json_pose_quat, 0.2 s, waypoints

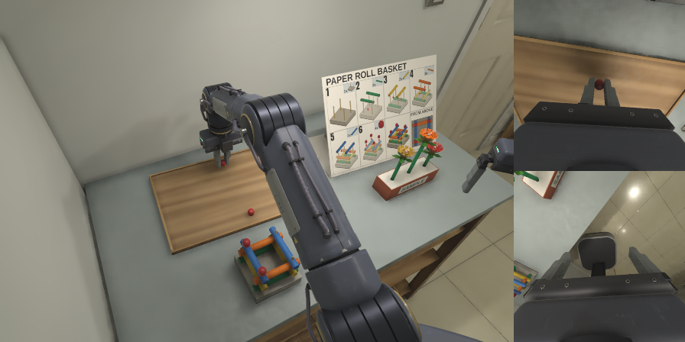R 442 -58 1049, 0 0 -100, 0 -100 0, 110. L 520 592 865, 0 0 -100, 69 -72 0, 17. Base. Camera -128 320 1557, 67 17 -72, 28 -96 4
{"right": {"position": [0.442, -0.058, 1.049], "rotation": [0.001, 1.000, 0.000, -0.001], "gripper": 0.110}, "left": {"position": [0.520, 0.592, 0.865], "rotation": [0.001, -0.928, -0.373, -0.001], "gripper": 0.017}, "base": [0.000, 0.000, 0.000]}

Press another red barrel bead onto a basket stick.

{"right": {"rotation": [0.000, 1.000, 0.000, -0.001]}, "left": {"position": [0.492, 0.565, 0.894], "rotation": [0.001, -0.928, -0.373, 0.000], "gripper": 0.000}}
